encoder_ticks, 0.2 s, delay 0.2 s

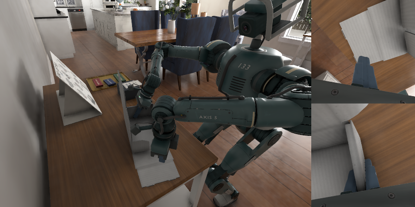R joints 93 34 -106 100 63 -67 77, 553 -131 21, 46 -2 -89, -4 -100 0, 10. L joints 112 36 -119 79 113 -79 1, 537 229 94, -3 -4 -100, -58 -82 5, 0. Torso joints 251. Base. Camera 681 559 551, -28 -79 -55, -95 32 2
3111,2431,846,3181,2765,1282,2919,10,3319,2459,694,2950,3337,1154,2057,0,251,0,0,2048

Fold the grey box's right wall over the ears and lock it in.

3100,2429,838,3178,2749,1294,2927,8,3328,2496,651,2949,3329,1189,2275,0,251,0,0,2048
